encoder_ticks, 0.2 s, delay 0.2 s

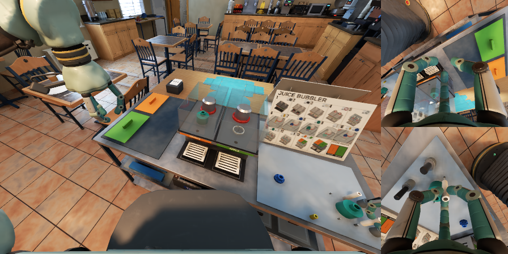R joints 92 116 -104 108 -123 94 57, 173 -625 98, 0 0 -100, 4 100 0, 9, tips 0 -11 146, 12 6 146, -11 7 146. L joints 114 51 -83 112 -117 135 83, 408 252 365, 1 0 -100, 37 93 0, 30, tips 0 23 147, 20 -11 147, -20 -12 147. Torso joints 361. Base. Camera 104 -2 617, 70 0 -72, 0 -100 0
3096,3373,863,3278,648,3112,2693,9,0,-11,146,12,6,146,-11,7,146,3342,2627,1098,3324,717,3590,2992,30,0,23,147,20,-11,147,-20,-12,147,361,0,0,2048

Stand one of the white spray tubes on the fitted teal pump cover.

3059,3358,1040,3347,628,3291,2706,0,0,0,141,-2,-1,138,2,-1,138,3339,2628,1098,3326,717,3587,2994,30,0,23,147,20,-12,147,-20,-11,147,363,0,0,2048
